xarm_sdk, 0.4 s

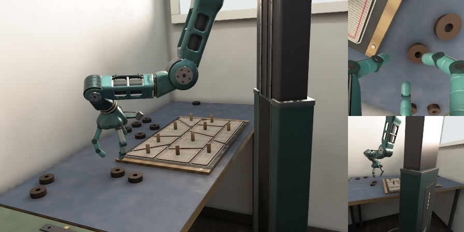R 435 -34 891, 2 -1 -100, 45 89 1, 63, tips 0 -40 152, 34 20 152, -34 20 152. Base. Camera 287 990 1287, -6 -96 -27, -100 8 -6
arm.set_servo_cartesian([435.1, -33.8, 891.3, 179.7, 1.4, 153.1])
arm.set_gripper_position(360)
arm.move_thumb(0.0, -39.9, 152.0)
arm.move_index(34.1, 19.7, 152.0)
arm.move_middle(-34.1, 19.7, 152.4)
base.move(0.0, 0.0, 0.0)

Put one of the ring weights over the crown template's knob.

arm.set_servo_cartesian([432.0, -5.3, 859.8, 180.3, 0.0, 153.5])
arm.move_thumb(0.0, -40.0, 151.9)
arm.move_index(34.0, 20.1, 151.9)
arm.move_middle(-34.0, 20.1, 152.3)
